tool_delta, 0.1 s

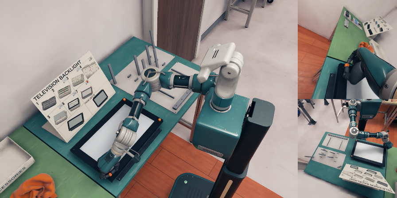R -187 1145 520, -6 100 -5, -78 -8 -62, 2, tips 17 34 106, 18 58 108, 6 44 66, -10 41 59, -22 41 54. Base. Camera 1205, -1 76 65, 100 1 0

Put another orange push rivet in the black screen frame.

R500500505500500500498t499502499i501496497m500500500r500500500l500500500 B500500500
